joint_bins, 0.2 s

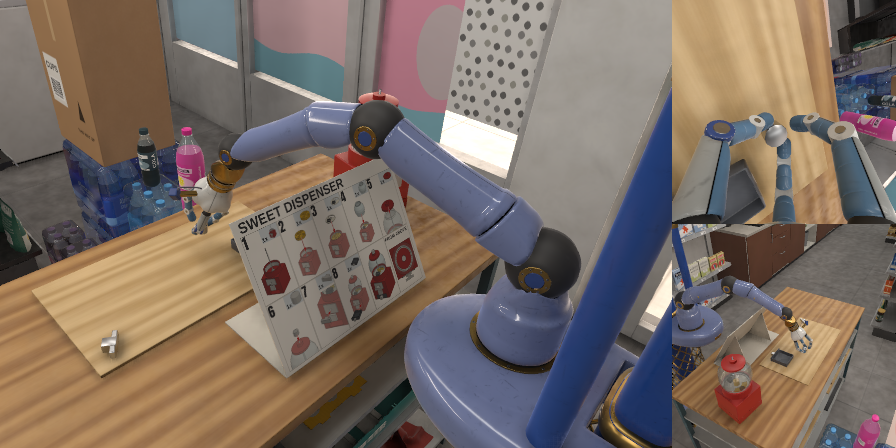R joints -12 58 1 61 0 31 58, 773 167 75, 48 12 -87, 64 -73 25, 25, tips 0 -22 146, 14 8 144, -19 11 147. Torso joints 574. Base. Camera -115 710 766, 54 -63 -56, -74 -68 5

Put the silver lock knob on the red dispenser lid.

134 120 136 121 129 145 115 17 128 129 128 127 128 128 130 127 128 128 128 128 128
